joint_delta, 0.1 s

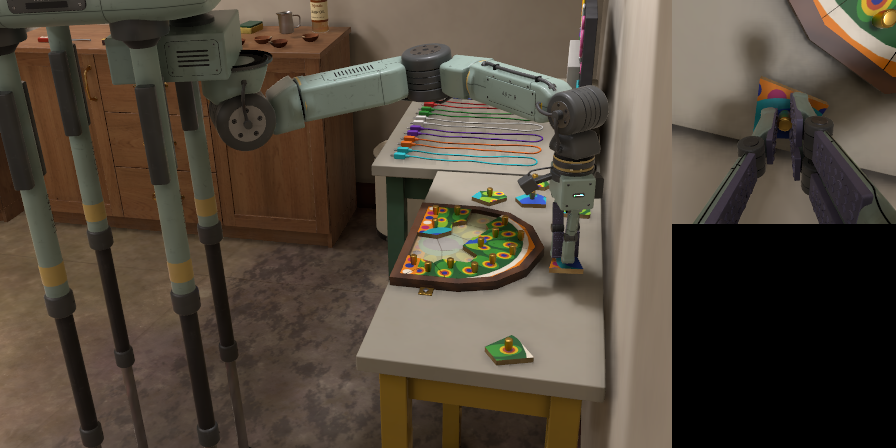R joints -18 97 90 79 -96 -91 -62, 783 -225 61, 1 0 -100, -1 100 0, 10. Torso joints 613. Base. Camera 447 -1404 707, -4 90 -44, 100 2 -5

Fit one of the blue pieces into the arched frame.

R426512479624484492434490 T499 B500500500
